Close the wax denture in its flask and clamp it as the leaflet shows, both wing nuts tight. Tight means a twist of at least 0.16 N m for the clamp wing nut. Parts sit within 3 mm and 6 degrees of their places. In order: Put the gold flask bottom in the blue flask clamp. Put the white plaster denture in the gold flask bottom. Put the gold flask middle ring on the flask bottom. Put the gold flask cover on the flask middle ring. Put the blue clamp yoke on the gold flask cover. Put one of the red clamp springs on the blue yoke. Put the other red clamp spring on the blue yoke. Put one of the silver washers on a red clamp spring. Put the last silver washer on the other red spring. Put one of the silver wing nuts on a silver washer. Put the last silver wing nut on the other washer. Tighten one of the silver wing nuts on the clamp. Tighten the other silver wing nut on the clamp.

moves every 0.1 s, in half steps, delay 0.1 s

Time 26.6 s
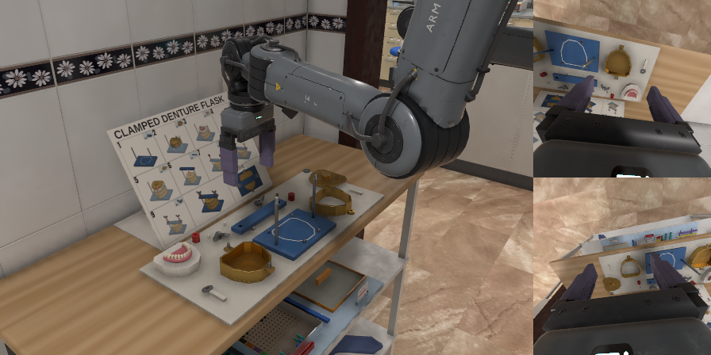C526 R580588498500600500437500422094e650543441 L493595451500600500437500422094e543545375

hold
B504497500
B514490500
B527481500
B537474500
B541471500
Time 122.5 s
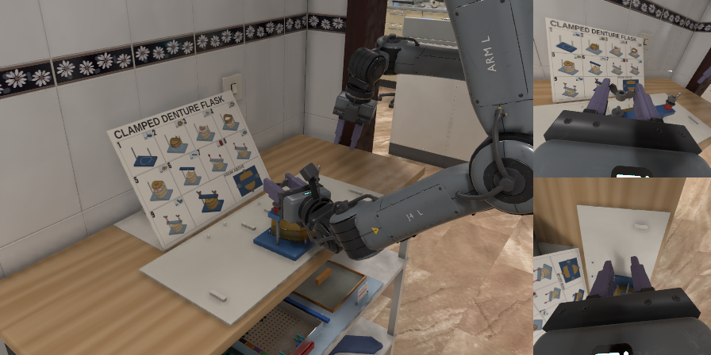C526 R554616536484598513591519464032e636559498 L507613475452499588588500548042e575555372

R503502503 L500512500
hold
hold
hold
hold
hold
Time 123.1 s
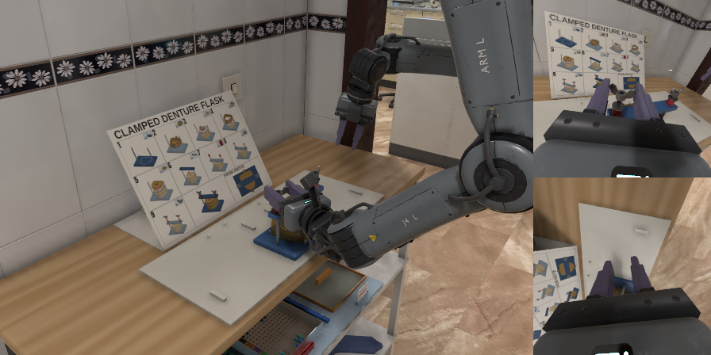C526 R555616536484598513593519469032e638558502 L507616475451499587587500549042e573556375

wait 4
L500502500
L498506499
L498508499
L499510502
L500510500
L500510500
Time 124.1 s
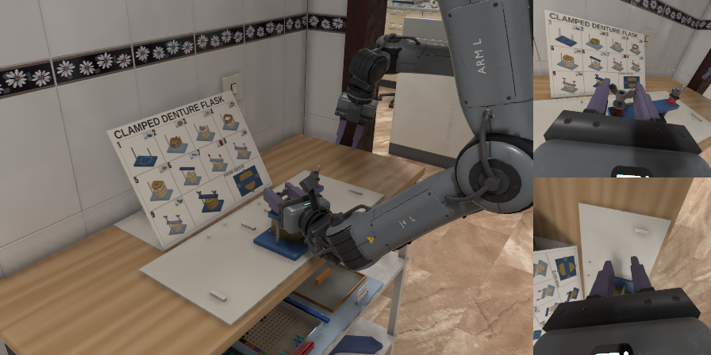C526 R555616536484598513593519469032e638558502 L507617475451499587587501549042e572556375

L500508500
hold
L500500500500500500467
hold
hold
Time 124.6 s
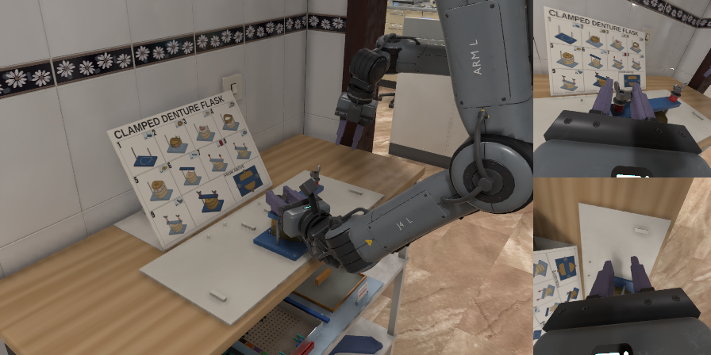C526 R555616536484598513593519469032e638558502 L507619475451499587587501549033e571557376

hold
hold
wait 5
L500500500500500500540
hold
hold
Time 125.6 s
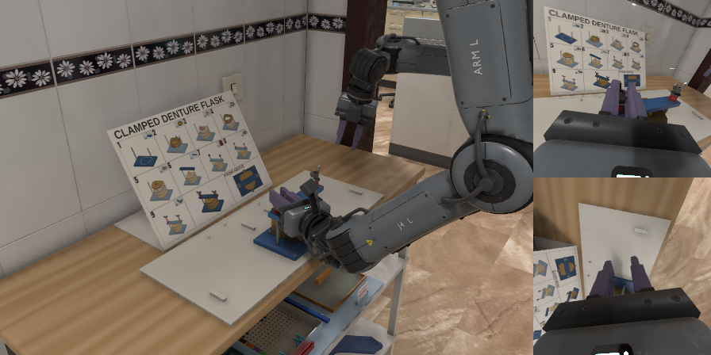C526 R555616536484598513593519469032e638558502 L507619475451499587587501549016e571557376

hold
hold
hold
hold
hold
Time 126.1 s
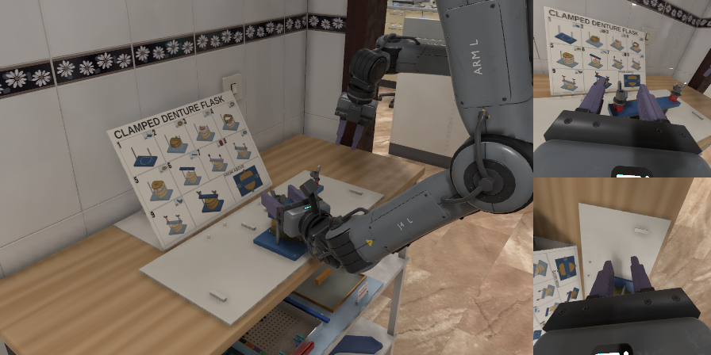C526 R555616536484598513593519469032e638558502 L507619475451499587587501549056e571557376

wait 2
R500500500500500500528 L499474502486500506504
L499450502467502514500
L501454498446506522500
L501468498429510530500
L501474498422518532500
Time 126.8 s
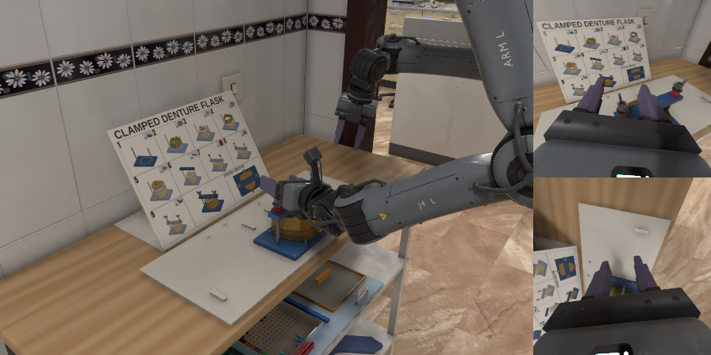C526 R555616536484598512593519469049e638558502 L507611475453520586587527541060e580552371

L503478497424524528500
L501480496424530527500e491502489
R497498495 L501482496425538523500
R477490471499496496500e454516456 L501482498426544519500
R454484441496490493500e407524401 L500484500429548516500
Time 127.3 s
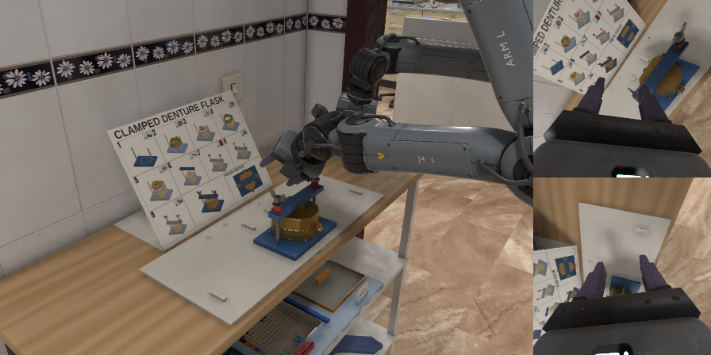C526 R554616536485598513593519469060e638558502 L507605474464566565578560483060e581551366

R435488413491484487500e387516377 L497496503433552510500
R429494397489480480500e401502402 L498510506436556505500
R427500398491478481500 L497526503438560499500
R434510409492482485500 L497538497439562495500
R456526436494488492500 L501544496445562489500
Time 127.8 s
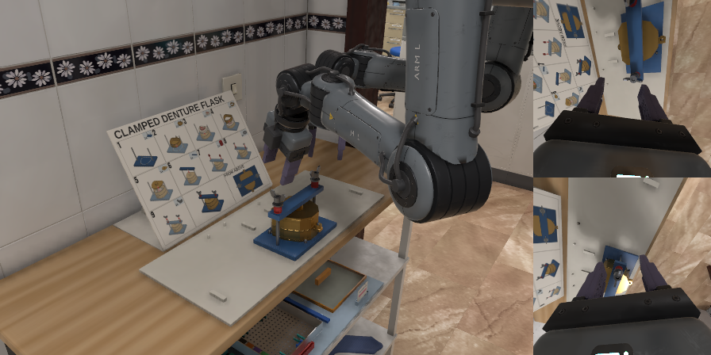C526 R538614513496600504598505483060e614561478 L507605475483593533551537422060e552560375

R475534462495494496500 L502546492452558485500
R492524485 L505550497468540487500
L501548498483520493500
R501500498500500500500 L499532496494508498500
hold
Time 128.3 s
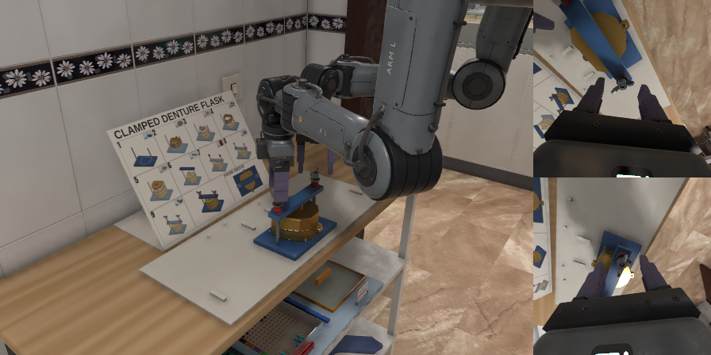C526 R531620503500600500599500488060e610561483 L508619473500600500512500401060e543562390

hold
hold
hold
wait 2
R526502526 L532500482499500498500
R549502547 L558500464
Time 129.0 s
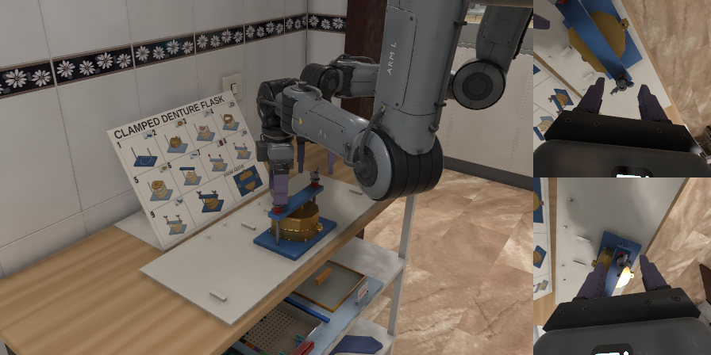C526 R532619504500600500599500488060e610561483 L508619473500600501512501401060e544562390

R559502527 L545504452
R550500493 L506502450
R533500464e544502471 L471500455
R521502448e539500478 L455500469
R498502441e519500491 L443500488
